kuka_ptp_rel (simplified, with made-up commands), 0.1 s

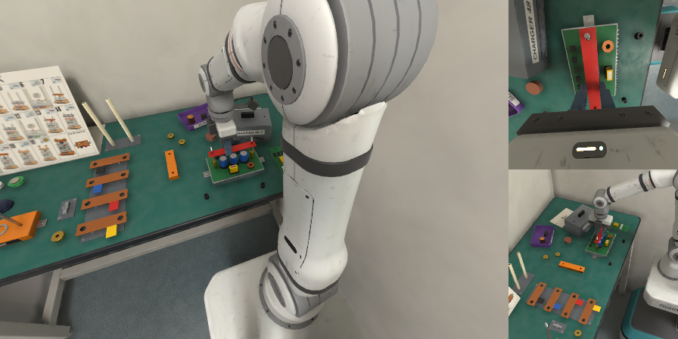R joints -7 6 117 0 57 -83, 466 47 101, 1 0 -100, -100 0 -1, 23. Torso joints 348. Camera -4 124 555, 60 -22 -77, -34 -94 0

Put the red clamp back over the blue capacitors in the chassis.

PTP_REL {A1 0.00, A2 0.77, A3 0.79, A4 0.00, A5 -1.54, A6 0.01}
GRIP(0.0)
